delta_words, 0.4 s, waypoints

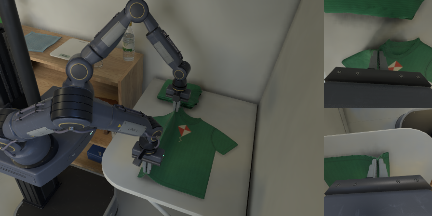R 9 867 646, 0 100 0, -95 0 32, 6. L 137 867 1021, 0 100 0, 94 0 -33, 4. Base. Camera 1684, 5 65 76, 100 -8 0

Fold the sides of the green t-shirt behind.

R right 12 up 38 near 4 open 2 L right 12 up 38 near 3 tipaway 0 close 1 B500500500
